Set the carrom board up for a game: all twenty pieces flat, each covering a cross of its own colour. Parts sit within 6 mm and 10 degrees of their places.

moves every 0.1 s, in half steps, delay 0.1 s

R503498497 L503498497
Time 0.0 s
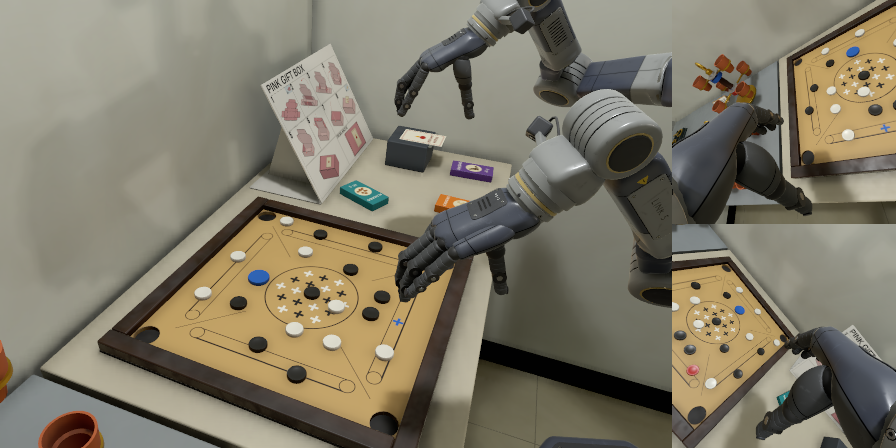C533 R547577460500600500400500505096t515488623i521606624m504606625r487607622l472604602e620573502 L540598368500600500600500495096t515512623i521394624m504394625r487393622l472396602e617600383

Rt507504501i500503499m500501500
Rt537527501i501509496m500509499r500504499
Rt558557487i503525486m500522495r499513495l497504497 L501500499
Rt550582467i505530479m500539482r497528485l494509493
Rt511588453i505530475m500535479r496531480l490516486
Rt486562464i503516485m501522484l491516485
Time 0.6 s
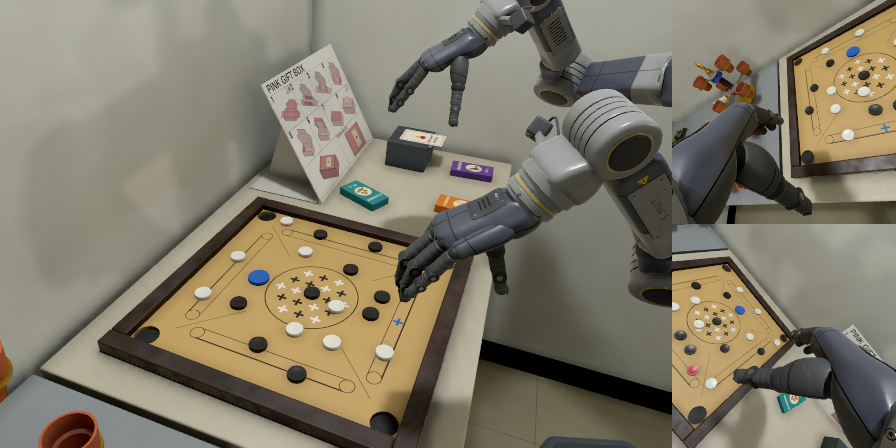C533 R548577460500600500400500505074t574540612i524627613m504630620r486621616l470606601e620573502 L540598368500600500600500495096t515512623i521394624m504394625r487393622l472396602e617600382

Rt479531482i501505495m501507493r498509492l494508492
Rt486510496i501502498m500499501
Rt492499505i501492508m500469519r500487510l499499500
Rt492490513i502481515m500415514r503439520l502475513
Rt486482516i502472519m501395471r506402491l511434504
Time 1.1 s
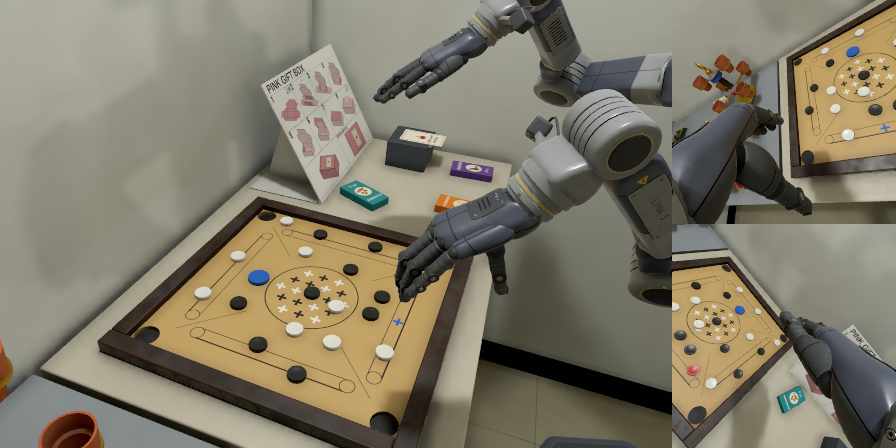C533 R548577460500600500400500505020t556600580i527637604m504633617r483634608l461616593e620573502 L540598368500600500600500495096t515512623i521394624m504394625r487393622l472396602e617600382

Rt479481512m501425444r506414450l516423471
Rr503457439l512449450
Rt490493504i500495502r501493463l506485460
Rt497498500m500500493l503500486
Rt499498500m500501495l501501495
